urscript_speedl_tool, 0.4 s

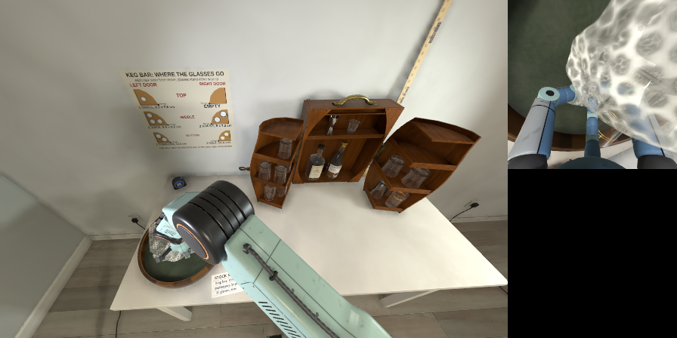R -289 753 318, -8 98 19, -37 -21 91, 18, tips 0 -16 145, 15 9 147, -16 9 147. Base. Head -3 43. Camera 784, 0 68 73, 100 0 0

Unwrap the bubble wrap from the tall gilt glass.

speedl(in_tool([-0.001, -0.001, 0.007, 0.00, 0.00, 0.00]), a=5)
rq_move(209)
set_thumb([0.000, -0.016, 0.004])
set_index([0.010, 0.005, 0.000])
set_middle([-0.006, 0.004, 0.000])
set_base([0.000, 0.000, 0.000])
set_head([0.00, 0.00])
